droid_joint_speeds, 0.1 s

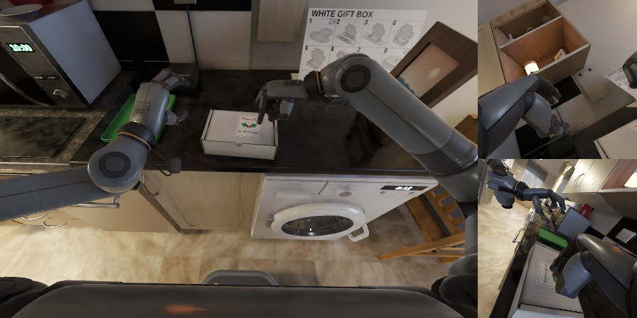R joints 39 61 -24 122 101 -57 -14, 513 -56 119, 0 38 -92, 33 87 36, 0, tips 24 44 81, 24 47 124, 6 43 75, -13 40 67. L joints 20 94 -44 144 -45 -53 127, 504 147 187, 85 -26 -46, -47 4 -88, 52, tips 16 -13 124, 27 -81 125, 6 -81 125, -13 -40 66. Torso joints 606. Base. Head 1 52. Camera 125 2 439, 61 1 -79, 1 -100 0

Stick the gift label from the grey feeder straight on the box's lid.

[-0.31, 0.36, 0.70, -0.08, 0.64, -0.36, -0.33, 1.00, 0.000, 0.000, 0.000, 0.000, 0.000, 0.000, 0.000, 0.000, 0.000, 0.000, 0.000, 0.000, -0.02, 0.03, 0.01, 0.00, -0.01, 0.01, 0.04, 0.46, 0.000, 0.000, 0.000, 0.000, 0.000, 0.000, 0.000, 0.000, 0.000, 0.000, 0.000, 0.000, 0.000, 0.000, 0.000, 0.00, 0.00, 0.00]
